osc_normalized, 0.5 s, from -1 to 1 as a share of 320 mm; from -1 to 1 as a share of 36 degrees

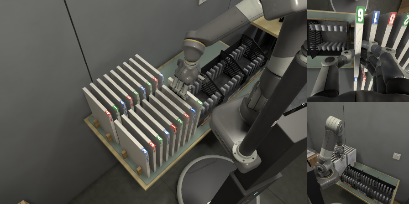R 328 191 336, -1 6 -100, -30 95 7, 10, tips 0 -18 175, 30 16 178, 0 15 178, -30 15 178. Base. Camera -269 612 1261, 53 -23 -82, -42 -91 -2

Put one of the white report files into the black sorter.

[0.000, 0.001, 0.076, 0.009, 0.006, -0.001, 1.00, 0.000, -0.003, -0.001, 0.000, 0.000, 0.000, 0.000, 0.000, 0.000, 0.000, 0.000, 0.000, 0.000, 0.000, 0.000]
